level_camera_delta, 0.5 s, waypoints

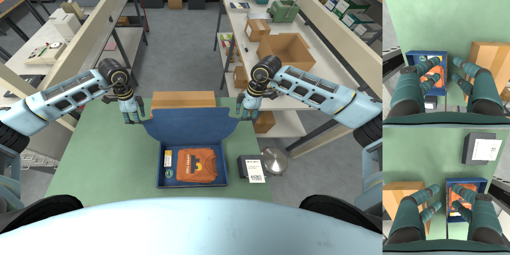R 225 503 349, 0 100 -6, 4 -6 -100, 21, tips 19 -19 130, 19 18 130, -19 19 130, -19 -18 130. L -230 503 333, 0 100 -6, -3 6 100, 23, tips 18 20 131, 19 -19 131, -19 -19 131, -19 19 131. Base. Head 0 60. Camera 802, 0 87 50, 100 0 0

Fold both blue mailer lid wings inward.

R500531498501500500504t500499501i500503501m500501501r500498501 L501532499501500500502t500500500i500499500m500499500r500501500 B500500500 E499500
